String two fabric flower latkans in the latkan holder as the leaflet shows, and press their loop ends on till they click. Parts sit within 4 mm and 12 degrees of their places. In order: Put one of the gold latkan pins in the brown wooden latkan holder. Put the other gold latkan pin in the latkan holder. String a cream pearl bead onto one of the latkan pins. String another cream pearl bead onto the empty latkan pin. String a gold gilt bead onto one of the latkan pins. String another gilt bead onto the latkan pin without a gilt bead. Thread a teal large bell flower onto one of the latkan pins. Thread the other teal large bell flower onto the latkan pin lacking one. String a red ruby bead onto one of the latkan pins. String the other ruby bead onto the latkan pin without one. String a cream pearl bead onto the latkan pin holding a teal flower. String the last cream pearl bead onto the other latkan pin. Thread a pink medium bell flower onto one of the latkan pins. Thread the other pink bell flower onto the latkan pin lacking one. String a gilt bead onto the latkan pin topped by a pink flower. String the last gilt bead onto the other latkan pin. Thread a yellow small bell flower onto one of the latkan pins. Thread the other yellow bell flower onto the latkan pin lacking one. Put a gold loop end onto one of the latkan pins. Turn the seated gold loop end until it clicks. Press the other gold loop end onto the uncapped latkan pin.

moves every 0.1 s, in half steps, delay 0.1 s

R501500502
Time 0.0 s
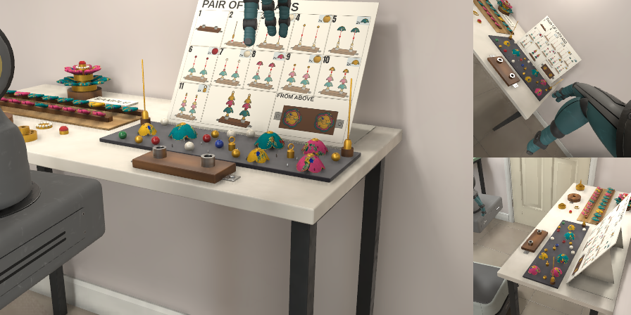C518 R507520434500600500536500593081t513490603i518589604m503590605e424458401

Rm500499500
Ri498500500m500484499
Ri496500500m500463488
Ri496500500m501452468
Ri497500500m502462463
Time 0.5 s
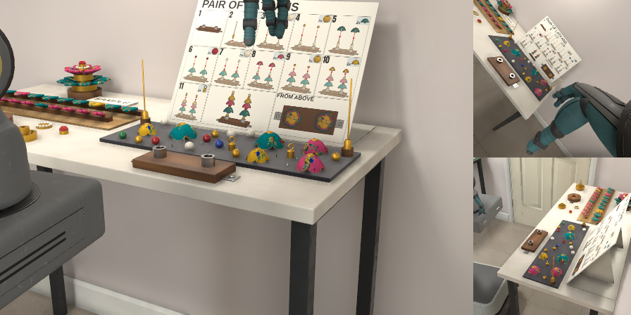C518 R507520434500600500536500593074t513490603i515589604m503564600e424458401

Rm502482471
hold
Rm500498494
Rm500500496
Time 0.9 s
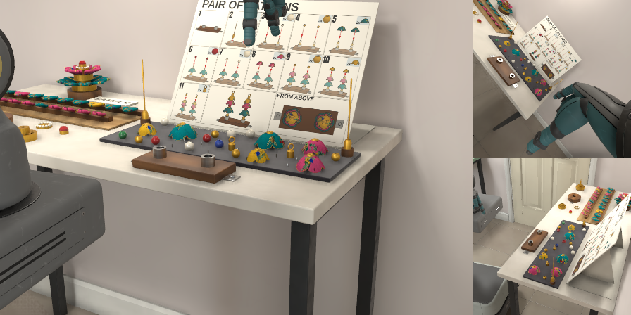C518 R507520434500600500536500593061t513490603i513589604m505537566e424458401

R512502516t500506501i499495501
R527506540t500511501i499489501
R545520569501502502500t500512501i500488501
R561542592503508505500t500513500i500487500
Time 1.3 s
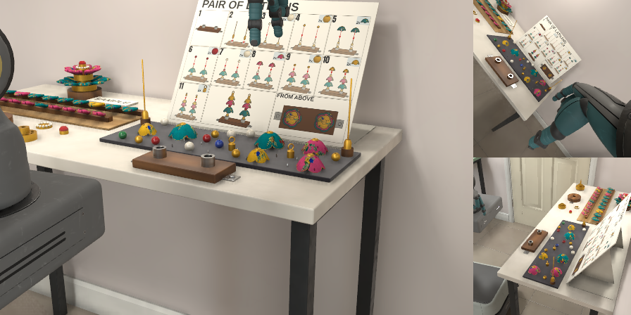C518 R509520437500600500536500593050t513497604i512581605m505537563e426458403

R570560603504514507500t500512500i500488500
R572572607506520510500t500512500i500488500
R572578607509522511500t500513500i500488500
R572580607510526513500t500504500i500495500
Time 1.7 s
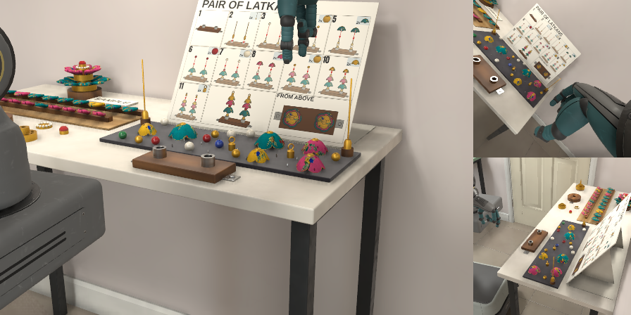C518 R520529453495600502543500590028t513511605i513567605m505537563e438460416

R572584604511528512500t500510499i501490499m500500498
R572584604511530512500t500499500i500498500m500500499
R570586600514530513500t500503500i500497500
R570586600514530513500t500505499i500494499
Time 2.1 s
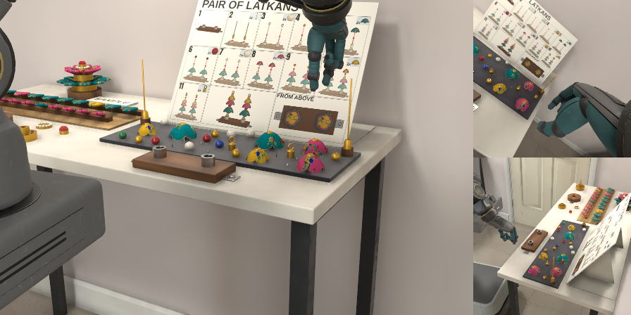C518 R531543470488599509556499583018t513517604i513559605m505537562e451468430

R569586601514530513500t502521494i503480493m500500498
R569588599513528511500t500502500i500498500m500500501
R568588600514526508500i499506501
R567590598513524507500i498512504
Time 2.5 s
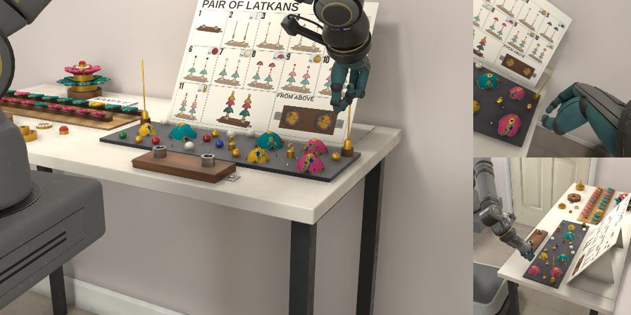C518 R542557487483597518569499573003t514528602i514549603m505537561e462481440

R562582589512520505500
R552570576
R539550556505508502500
R524532535
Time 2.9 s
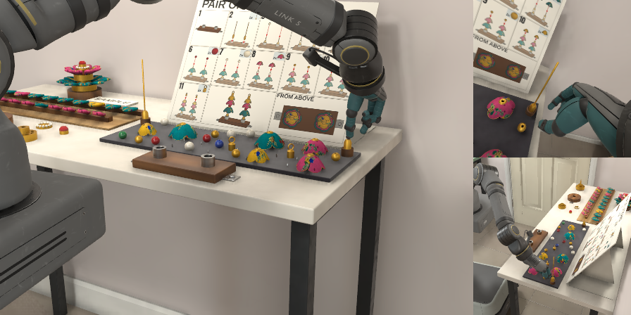C518 R552570501482595525575497566015t513521604i513558606m505537562e472499446

R513516518
hold
hold
hold
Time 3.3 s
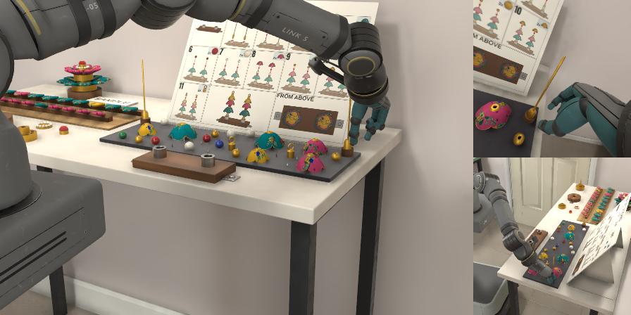C518 R554573505482595526576497565015t513520604i513558606m505537562e475507446

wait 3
R489506509
R478514517
R471520526
R474518524
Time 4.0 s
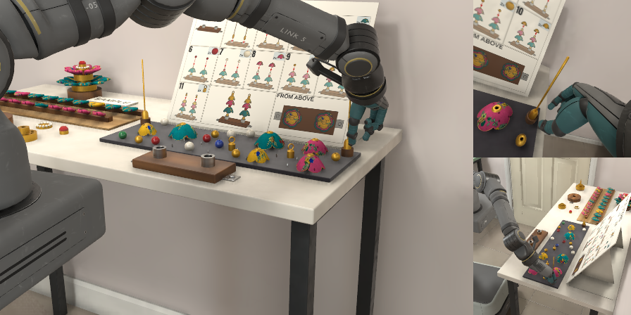C518 R553574506482595526576497565015t513520604i513558606m505537562e474506447

R484512516
hold
hold
hold
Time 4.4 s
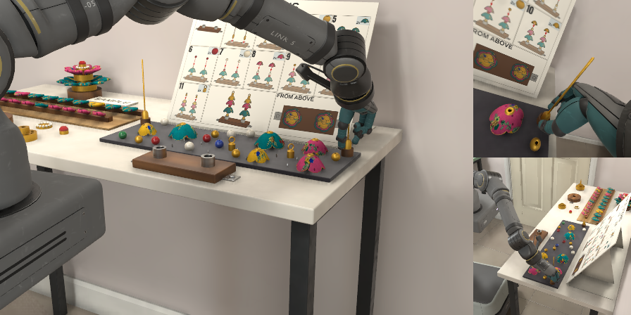C518 R549576509482595526576497564015t513520604i513558606m505537562e472506449

Rt500503500i500496499
Rt500505500i500494500
Ri500494500
Rt500504500i500495500
Rt500504500i501494500
